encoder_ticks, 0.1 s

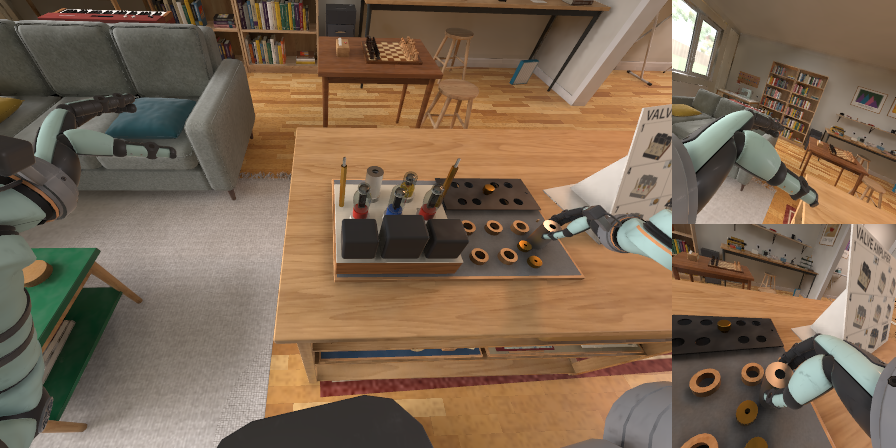R joints 110 123 -138 112 -152 24 -71, 407 -558 68, 37 29 -88, 61 -79 0, 33, tips 13 16 105, 18 62 105, 3 62 105. L joints 38 32 -1 143 49 -95 123, 491 149 325, 59 -75 -30, -81 -53 -25, 81, tips 13 10 103, 18 -89 104, 3 -89 105. Torso joints 216. Base. Camera 155 -18 512, 61 -14 -78, -19 -98 3
3302,3445,475,3321,317,2323,1237,33,13,16,105,18,62,105,3,62,105,2483,2408,2034,3679,2610,962,3444,81,13,10,103,18,-89,104,3,-89,105,216,0,0,2048

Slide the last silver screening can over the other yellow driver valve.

3305,3442,470,3319,312,2322,1243,18,13,17,105,18,59,105,3,59,105,2483,2408,2034,3679,2609,962,3444,81,13,10,103,18,-89,104,3,-89,105,216,0,0,2048
